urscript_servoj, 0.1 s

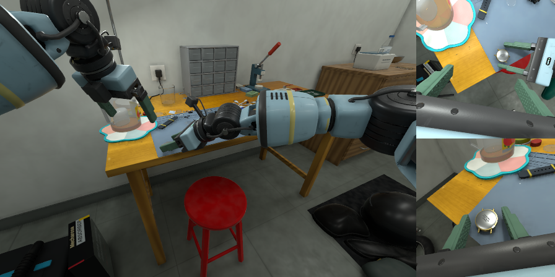R joints -34 140 70 92 -91 19 12, 735 -107 761, 61 61 -50, 71 -70 0, 56. L joints 145 1 -70 48 -98 90 8, 717 -18 880, 31 -26 -92, -65 -76 -1, 110. Torso joints 140. Camera 285 -37 1046, 78 -35 -52, -41 -91 0
servoj([-0.5871, 2.4449, 1.2193, 1.6066, -1.5814, 0.3333, 0.2119]) # right
rq_move(125) # right
servoj([2.5361, 0.0148, -1.2184, 0.8428, -1.7062, 1.5699, 0.1318]) # left
rq_move(0) # left
set_torso([0.140])

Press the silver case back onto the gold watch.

servoj([-0.5331, 2.4240, 1.2308, 1.6269, -1.4995, 0.4201, 0.1610]) # right
rq_move(113) # right
